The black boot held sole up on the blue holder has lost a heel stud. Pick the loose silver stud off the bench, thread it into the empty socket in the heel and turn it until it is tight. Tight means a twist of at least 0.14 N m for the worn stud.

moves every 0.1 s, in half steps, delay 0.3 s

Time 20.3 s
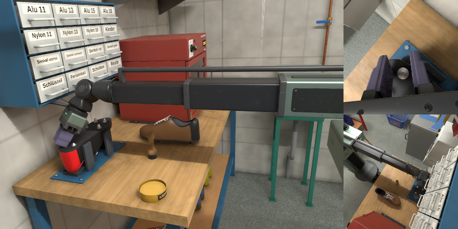C519 R403588446447579469449500586028e452549454

hold
hold
R501500502500508500500
R499500503500522500500
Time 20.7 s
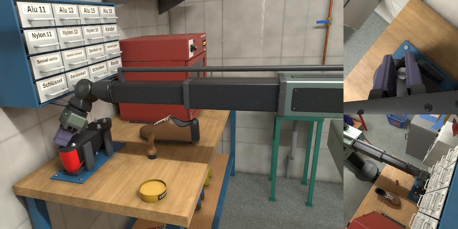C519 R403588446447579469449499586016e452549454

R498502505502538499500
R498502505503552501500
R498502505503560501500
R498502505502564499500
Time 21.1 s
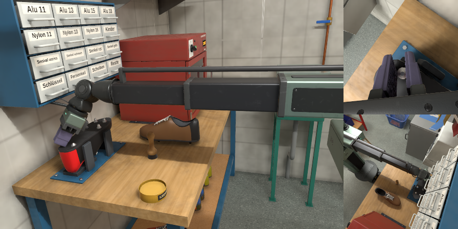C519 R402588447443579479463498593016e454549450

R497502508502564499500
R497500508504564498500
R499500507502564499500
R500500506502562499500
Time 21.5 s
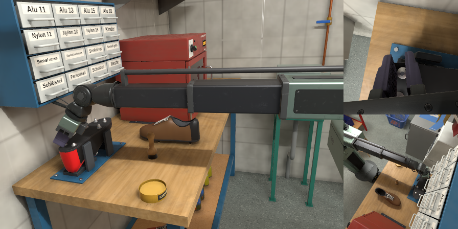C519 R402588448439579505504497600016e456549442

R505500507502562499500
R505502507502564499500
R505502507502566499500
R504502505500564500500
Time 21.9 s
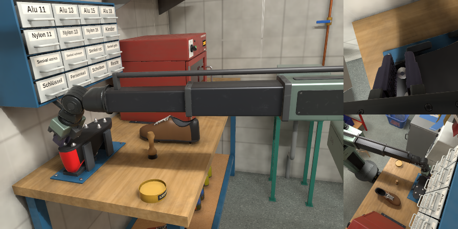C519 R403588450449580533549495587016e453549431

R504500505500558500500
R503500503499546498500
R503500503497530499514
R501500502500514500512
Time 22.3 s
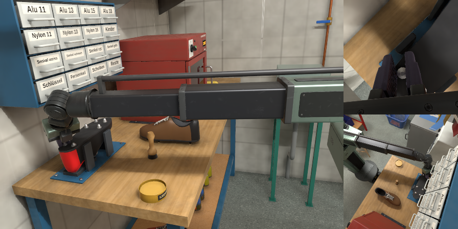C519 R404588451471579554584494554016e444549423

hold
R500502500500500500500
hold
hold
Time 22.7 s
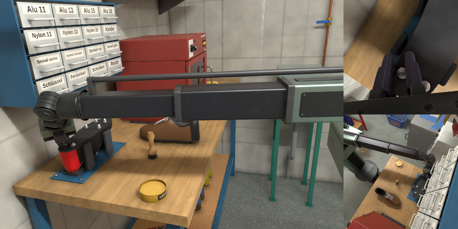C519 R404588452482579558592494538016e438549421

R497500499500492500500
R497500499500478500500
R495498498502460499500
R494498496503446501500
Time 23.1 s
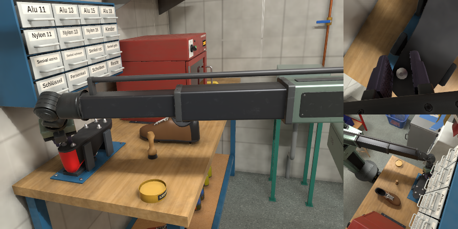C519 R404588452480579558592494540028e439549421

R494498496501438502500
R495498493499434503500
R495498493499434503500
R497496493499434503500
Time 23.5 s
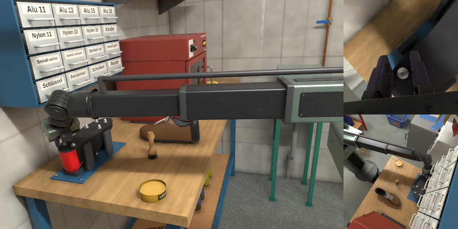C519 R403588451463578550575493566028e444549423

R497498493497434503500
R500500494496434502500
R500500494496434502500
R499500492496436500500
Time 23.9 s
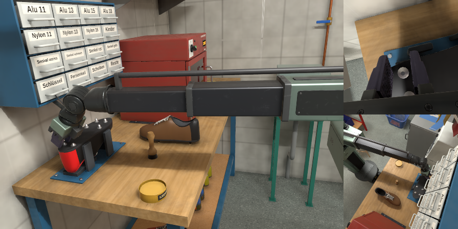C519 R402587449443578526535495594028e454549431

R501500493496436500500
R501500493495434498500
R501500493497442497500
R500502496499456498500
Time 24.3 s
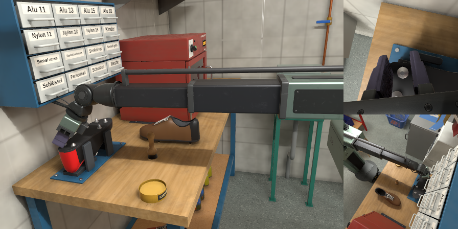C519 R402588448438578494487497599028e457549443

R501500497499474498500
R500500500497488499500
hold
R500500500500500500500
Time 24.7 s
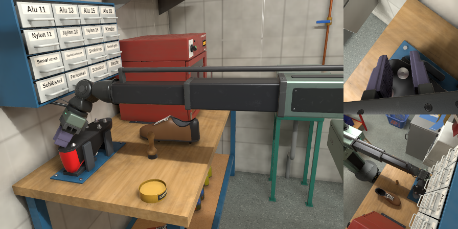C519 R403588446446579471451499587028e453549453

hold
R500500500500500500472
hold
hold
hold
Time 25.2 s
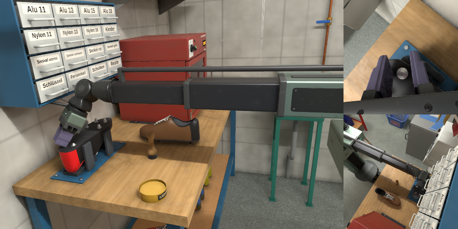C519 R403588447447579469449500586028e452549454

hold
hold
R500500500500508500500
R499500503502522499500
R497500503503538501500
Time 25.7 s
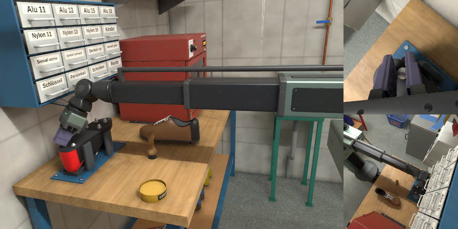C519 R403588447447579469449500586016e452549454

R498500505503552501500
R499500507503560501500
R499500507504564500500
R500500506504564500500
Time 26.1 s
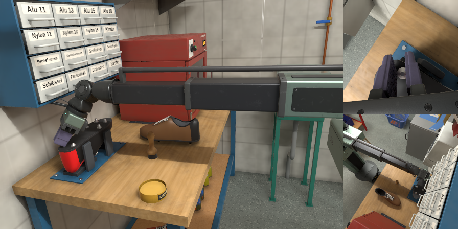C519 R402588447442579481468499595016e455549448

R500500506503562501500
R500500506502562499500
R502500506504564498500
R505500507502564499500
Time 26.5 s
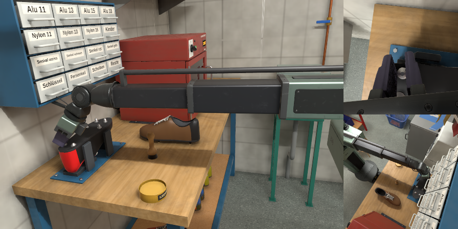C519 R402588449440579512515496599016e455549436

R505500507502562499500
R505500507502562499500
R504502505500564500500
R506502504500558500500
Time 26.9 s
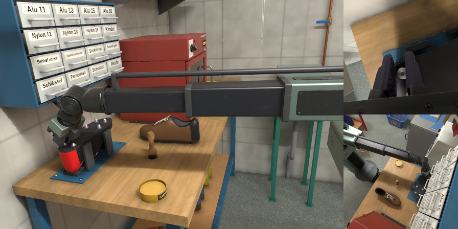C519 R403588450453579539558495581016e449549426

R505500502500546500500
R503500501500530500515
R500500500500512500512
R500500500
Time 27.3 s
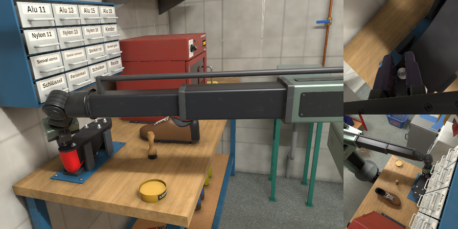C519 R404588452475579556588494548016e440549421

hold
hold
hold
R498500501500492500500
